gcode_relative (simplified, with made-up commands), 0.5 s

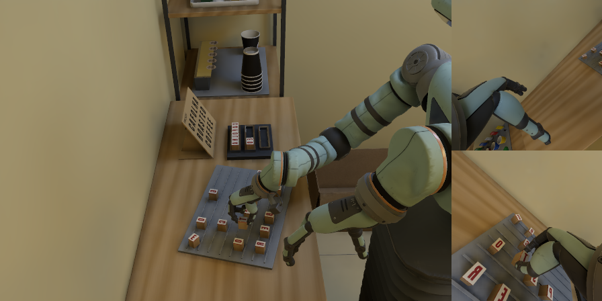R 519 -51 58, 0 1 -100, 97 -26 0, 7, tips 12 24 104, 14 52 105, 6 36 59. L 392 325 391, 0 0 -100, -100 0 0, 81, tips 13 10 103, 18 -89 104, 3 -89 105. Base. Camera 491 738 903, 6 -78 -62, -100 -3 -6

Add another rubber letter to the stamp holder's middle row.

T1 G91 G1 X-3.6 Y-61.8 Z26.0 A0.1 B0.0 C2.5 S0.0
T1 M100 (thumb) 0.7 1.2 -0.4
T1 M100 (middle) 0.1 0.2 -4.5
